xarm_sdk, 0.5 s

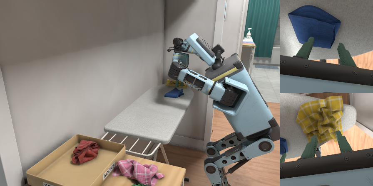R 482 -375 1040, 0 0 -100, -7 -100 0, 49. L 410 -94 955, 7 13 -99, -44 -88 -15, 62. Base. Camera 168 1583 1466, 30 -90 -33, -95 -32 -1
right.set_servo_cartesian([482.1, -375.4, 1040.4, -179.9, 0.3, -4.0])
right.set_gripper_position(375)
left.set_servo_cartesian([410.4, -94.2, 955.0, -171.2, -0.4, -26.6])
left.set_gripper_position(478)
base.move(0.0, 0.0, 0.0)

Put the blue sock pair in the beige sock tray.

right.set_servo_cartesian([482.1, -375.5, 1040.3, -179.9, 0.3, -4.0])
left.set_servo_cartesian([419.1, -97.9, 946.1, -169.2, -0.5, -26.6])
left.set_gripper_position(455)
